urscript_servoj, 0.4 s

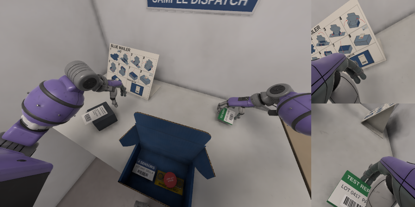R joints 78 46 -62 52 106 -67 -73, 567 -309 907, 0 0 -100, 41 91 0, 69, tips 15 5 124, 23 89 125, 7 89 125, -10 42 57. L joints 38 51 -13 124 43 -88 33, 459 271 1013, 0 0 -100, -100 3 0, 63, tips 15 -7 124, 24 -86 125, 6 -85 126, -10 -40 66. Torso joints 490. Base. Head 12 47. Camera 132 16 1382, 67 14 -73, 21 -98 0
servoj([1.3620, 0.7952, -1.0886, 0.9110, 1.8487, -1.1701, -1.2701]) # right
rq_move(71) # right
set_thumb([0.015, 0.005, 0.124]) # right
set_index([0.023, 0.089, 0.125]) # right
set_middle([0.007, 0.089, 0.125]) # right
set_ring([-0.010, 0.042, 0.057]) # right
servoj([0.6623, 0.8967, -0.2196, 2.1722, 0.7436, -1.5292, 0.5685]) # left
rq_move(87) # left
set_thumb([0.015, -0.007, 0.124]) # left
set_index([0.024, -0.086, 0.125]) # left
set_middle([0.006, -0.085, 0.126]) # left
set_ring([-0.010, -0.040, 0.066]) # left
set_torso([0.490])
set_base([0.000, 0.000, 0.0000])
set_head([0.2105, 0.8219])

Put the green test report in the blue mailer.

servoj([1.4284, 1.0065, -1.1252, 1.3455, 1.8000, -1.0731, -0.8380]) # right
rq_move(111) # right
set_thumb([0.016, 0.020, 0.124]) # right
set_index([0.023, 0.080, 0.125]) # right
set_middle([0.006, 0.081, 0.125]) # right
set_ring([-0.010, 0.043, 0.056]) # right
servoj([0.6604, 0.8975, -0.2187, 2.1728, 0.7437, -1.5284, 0.5685]) # left
rq_move(86) # left
set_index([0.024, -0.085, 0.125]) # left
